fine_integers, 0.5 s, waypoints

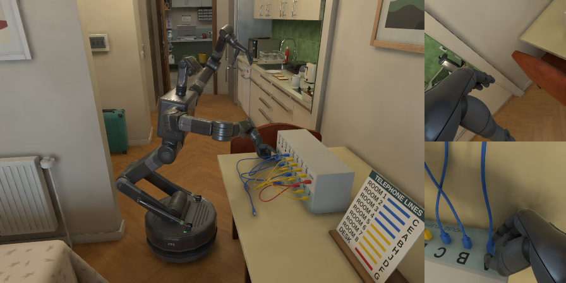R 615 -189 847, 90 -41 -14, -14 3 -99, 14, tips 16 27 124, 15 67 125, 7 43 73, -10 40 65, -22 40 58. L 400 300 1265, 0 0 -100, -100 0 0, 96, tips 15 12 123, 21 -106 124, 4 -106 125, -13 -107 122, -28 -104 102. Base. Camera 511 -1633 1557, -15 90 -40, 99 15 -2
61514,-18898,84750,-10888,16315,-14487,1367,1552,2667,12394,1516,6729,12528,666,4338,7303,-1004,4049,6541,-2198,3968,5785,40013,30005,126539,22198,-22196,-8,9600,1504,1201,12308,2109,-10566,12423,398,-10620,12530,-1253,-10690,12154,-2813,-10438,10221,0,0,0

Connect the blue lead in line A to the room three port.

53177,-18708,89870,-12455,14390,-12876,1368,1581,2622,12373,1477,6709,12524,662,4349,7381,-1008,4048,6561,-2105,3953,5909,40003,30049,126531,22196,-22196,-13,9600,1504,1200,12308,2109,-10565,12424,398,-10619,12530,-1253,-10691,12154,-2813,-10438,10221,12,4,0
